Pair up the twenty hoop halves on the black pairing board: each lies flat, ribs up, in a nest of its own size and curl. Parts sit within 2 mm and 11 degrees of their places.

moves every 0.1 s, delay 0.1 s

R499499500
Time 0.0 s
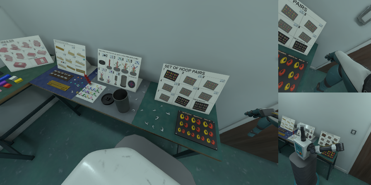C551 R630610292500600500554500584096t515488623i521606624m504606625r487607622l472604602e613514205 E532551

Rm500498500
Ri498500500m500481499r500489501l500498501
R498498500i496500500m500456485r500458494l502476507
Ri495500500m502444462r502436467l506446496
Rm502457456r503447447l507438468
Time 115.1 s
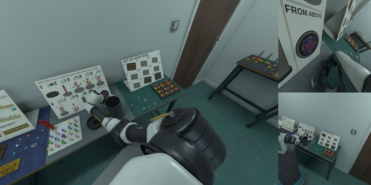C547 R441666370500600501568500573000t518537606i518558608m506544574r490540566l479539559e480616293 E452547

Ri501495500
Rt500501500i501495500
Rt500502500
Rt500501500i500499500
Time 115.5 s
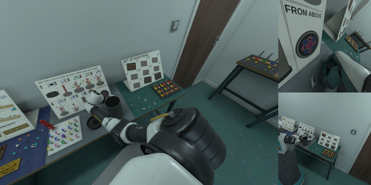C547 R441666370500600501568499573000t518538606i519553608m506544574r490540566l479539559e480616293 E452547

Rt500501499i500498499r500500499
Rt500503498i500496498m500500497r500500497l500500498
hold
Rm500500497r500500497l501500497
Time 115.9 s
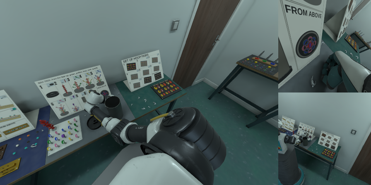C547 R441666370500600500568500573000t517538606i519553608m506544573r490540565l479539559e480616293 E452547

Rm500500497r500500497
Rm500500497l501501498
Rm500500497r500500497l500500498
hold
R500498498m500500497r500501498l500501498
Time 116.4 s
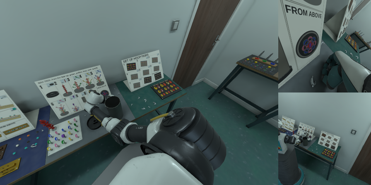C547 R441666370500600500568500573000t517538606i519552608m506544568r490540561l479540555e480616293 E452547

R500497498
R500495499
R500492499r500501499
R500489499
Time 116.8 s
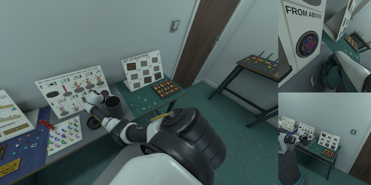C547 R441665370500600500568500573000t517538606i519552608m506544565r490541559l479541553e480616293 E452547

R500488499
R500490499
R500494499
hold
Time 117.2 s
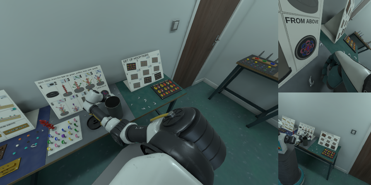C547 R441662370500600500568500573000t517538606i519552608m506544565r490541559l479541553e480616293 E452547

hold
R500490500
R501481502500501500500
R501474503500502500500
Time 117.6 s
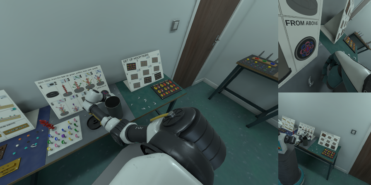C547 R441660370500600500568500573000t517538606i519552608m506544565r490541559l479541553e480616293 E452547

R502473504500503500500
R502471507499503501500
R503468512499504501500
R504463521499504501500
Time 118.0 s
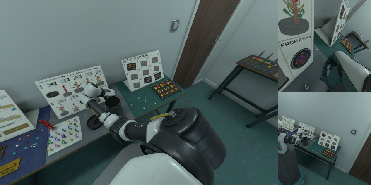C547 R442649373499600500571501570000t517538606i519552608m506544565r490541559l479541553e478614296 E452547

R507460530499505501500
R509459539499505502500
R510461543499506503500
R513466546499506503500
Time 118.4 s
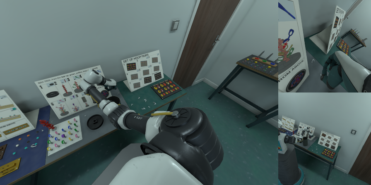C547 R445634386497600498576503565000t517538606i519552608m506544565r490541559l479541553e476606307 E452547

R517469547499505503500
R526475543499505503500
R535479538499505503500
R545485531499505502500
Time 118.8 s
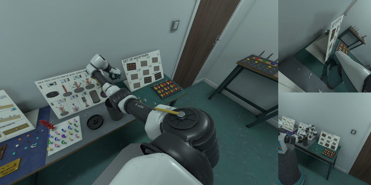C547 R451624403493600497580507560000t517538606i519552608m506544565r490541559l479541553e477591322 E452547

R551488526499505502500
R555492519500505502500
R557494514500504502500
R558498509500504501500
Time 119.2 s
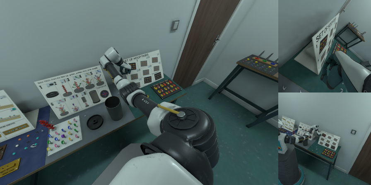C547 R473620415489599496584511553000t517538606i519552608m506544565r490541559l479541553e488589331 E452547

R558499506500505501500
R559501503500505500500
R558501502500504500500
R558502500500504500500
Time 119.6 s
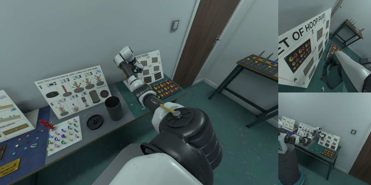C547 R497621418488599496587512548000t517538606i519552608m506544565r490541559l479541553e505595335 E452547

R559503499500504499500
R558504498500504499500
R558505497500504498500
R558505496501504498500
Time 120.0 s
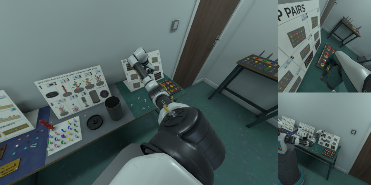C547 R520623418489599497589512543000t517538606i519552608m506544565r490541559l479541553e526598336 E452547

R558506496501504498500
R557507496500504498500
R557509496500504497500
R557511496501504497500
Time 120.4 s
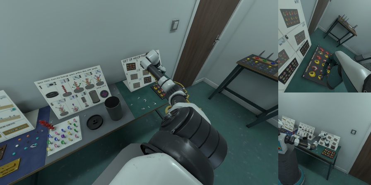C547 R544627417491600498592509538000t517538606i519552608m506544565r490541559l479541553e549595334 E452547

R556513497501503497500
R554515497501503497500
R553518496501503497500
R552522496501503497500
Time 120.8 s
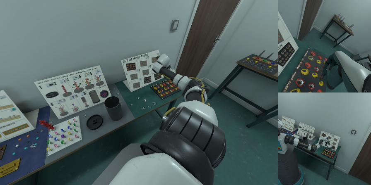C547 R563632417495600499594505535000t517538606i519552608m506544565r490541559l479541553e568583330 E452547

R549526497500503497500
R541532497500503498500
R531537496500503498500
R520534496
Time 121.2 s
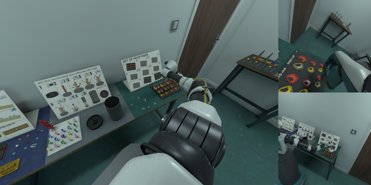C547 R585645417498600500595502530000t517538606i519552608m506544565r490541559l479541553e572581328 E452547

R509528497
R502518497501501499500
R499510497
hold
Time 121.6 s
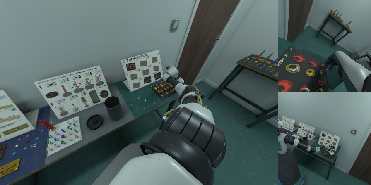C547 R589656416499600500596501528000t517538606i519552608m506544565r490541559l479541553e565592327 E452547

R500499498
hold
Ri501496497
hold
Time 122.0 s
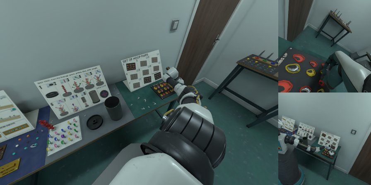C547 R590657416500600500596500528000t517538606i519552608m506544565r490541559l479541553e564593327 E452547

hold
hold
hold
R498497497
R498497496
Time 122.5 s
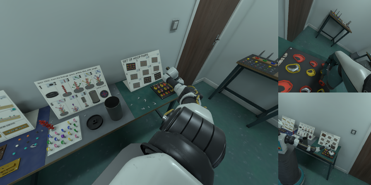C547 R590657416500600500596500528000t517538606i519552608m506544565r490541559l479541553e564593327 E452547

hold
hold
hold
R500502496
R501506493
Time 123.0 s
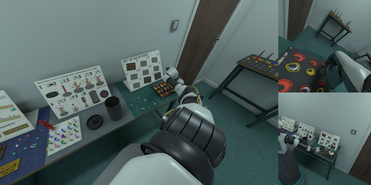C547 R589657416500600500596500528000t517538606i519552608m506544565r490541559l479541553e565593327 E452547

R501509492
R501508494
R500506496
R499503497
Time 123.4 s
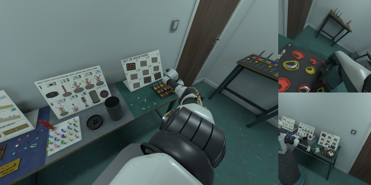C547 R590661414500600500596500528000t517538606i519552608m506544565r490541559l479541553e565594326 E452547

R499500498500500499500
R499499498
hold
hold
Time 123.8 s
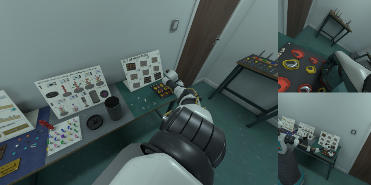C547 R590662414500600500596500528000t517538606i519552608m506544565r490541559l479541553e564595326 E452547

hold
Rt500501500i500498499
Rt500501500i500499500
Rt500498500i500502500
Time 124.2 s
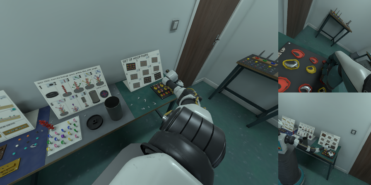C547 R590662414501600500596499528000t517538606i519552608m506544565r490541559l479541553e563595326 E452547

Rt500495501i500505500
Rt500492501i499510500m500500502r500500502l500500502
Rt500496500i499507500m500500505l500499504
Rm500500506
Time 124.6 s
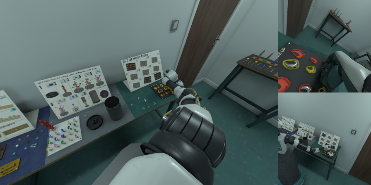C547 R590662414501600500596499528003t517533607i519559608m506544566r490541559l478541554e564595326 E452547

Rm500500506r500500502l500499504
Rm500500502l501499503
Rm500500502r500500502
Rm500500502r500500502
Rl500500501
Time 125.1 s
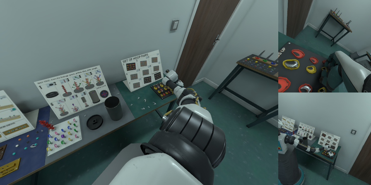C547 R590662414500600500596499528004t517533606i518561608m506543573r490541563l479539559e564595326 E452547

Rr500500502
Rt500499500i500501500
R499495498
R499492498r500499501
R500488498
R498484498r500499501
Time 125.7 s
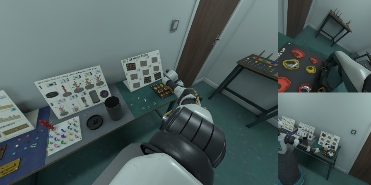C547 R590662414500600500596500528006t517532606i518562608m506543574r490541565l479539560e564595326 E452547

R490483497
R478483497
R465482498501500500500
R456480499
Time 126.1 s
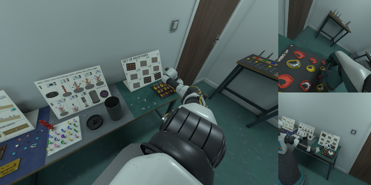C547 R587657414501600500596499528006t517532606i518562608m506544574r490540566l479539560e568591325 E452547

R449480499502499501500
R445482498503499501500
R444483498504499501500
R443483498504499501500
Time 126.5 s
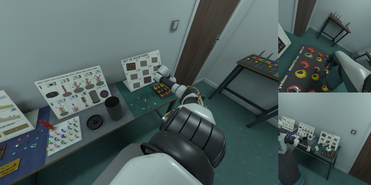C547 R567649414500600504596499529006t517532606i518562608m506544574r490540566l479539560e565594326 E452547

R444483499504499501500
R443483499504499501500
R443484499504499501500
R443484499504498501500
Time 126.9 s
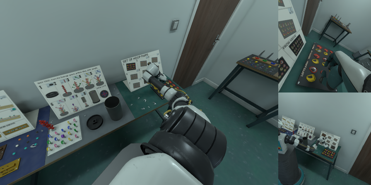C547 R544643414499600509595498530006t517532606i518562608m506544574r490540566l479539560e552603326 E452547

R444485499504498501500
R444485498504498501500
R444485498503498500500
R444485498502498500500
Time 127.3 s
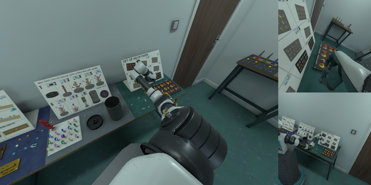C547 R524638414497599514595498532006t517532606i518562608m506544574r490540566l479539560e532609327 E452547

R443486497502498500500
R443488495501497500500
R443489493501497500500
R443489492500497501500
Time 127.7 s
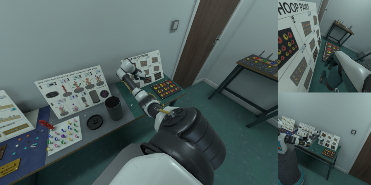C547 R499632413497599517594497535006t517532606i518562608m506544574r490540566l479539560e511608326 E452547

R443490490499497500500
R444492488499497500500
R445495485498497500500
R446498481497497500500
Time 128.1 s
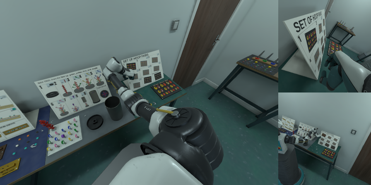C547 R478629411497599516592497538006t517532606i518562608m506544574r490540566l479539560e492602324 E452547

R448502477497497499500
R451506472497496499500
R455511467496496499500
R460515462496496499500
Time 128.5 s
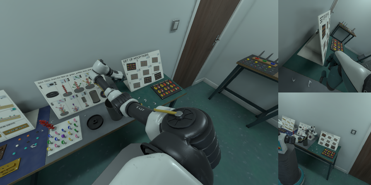C547 R455630402497599511590498543006t517532606i518562608m506544574r490540566l479539560e478596319 E452547

R468520458496496499500
R474525455496496499500
R479528454496496499500
R480529455496496499500
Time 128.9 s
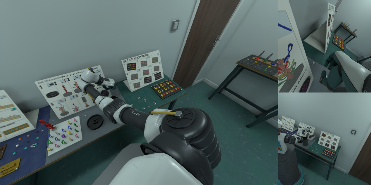C547 R442637388498600506588499547006t517532606i518562608m506544574r490540566l479539560e471598309 E452547

R481529457497496499500
R483528461498496499500
R487526469498496499500
R491522479499497500500
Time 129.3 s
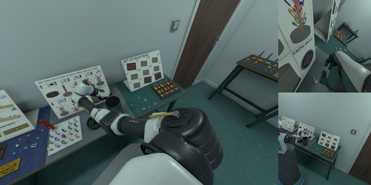C547 R434649371500600501585500552006t517532606i518562608m506544574r490540566l479539560e469604298 E452547

R495515487
R498507493500499500500
R499502496
hold
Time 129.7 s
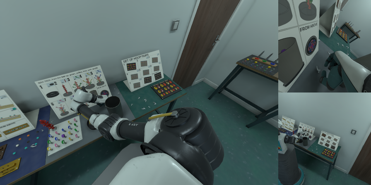C547 R430658363500600500583500555006t517532606i518562608m506544574r490540566l479539560e468606294 E452547

hold
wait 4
R501498500
hold
hold
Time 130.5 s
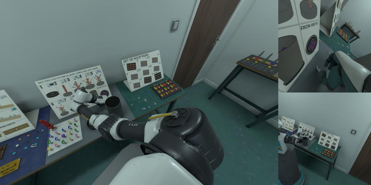C547 R430658363500600500583500556006t517532606i518562608m506544574r490540566l479539560e468606294 E452547

hold
R500505502
R499511504
R498514506
